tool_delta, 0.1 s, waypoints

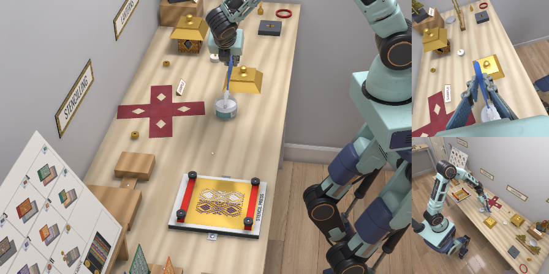R 50 1024 1645, 11 79 60, 98 0 -18, 14. Base. Camera 1157, -2 63 78, 100 3 0

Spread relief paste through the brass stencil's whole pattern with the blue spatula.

R505500499500497500492 B500500500
